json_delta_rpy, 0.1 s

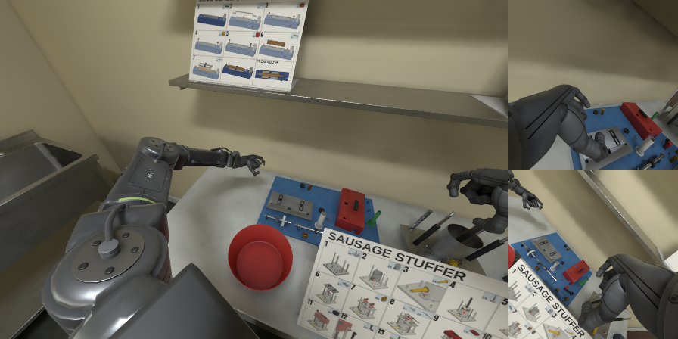R 501 -97 517, 0 0 -100, 87 50 0, 31, tips 13 9 91, 13 70 91, 6 37 63, -8 34 55, -18 32 50. L 594 421 262, 24 -81 -53, -96 -28 -2, 31, tips 13 -9 91, 13 -70 91, 5 -36 63, -9 -33 56, -18 -33 50. Base. Head 41 40. Camera 114 63 775, 58 49 -65, 65 -76 0

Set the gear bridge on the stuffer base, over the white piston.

{"right": {"position": {"x": 0.7, "y": -3.2, "z": -0.5}}, "left": {"position": {"x": 0.5, "y": -2.6, "z": 0.8}, "grip": 0.39}, "base": {"forward": -1.3, "left": 11.5, "turn_left": 0.5}}
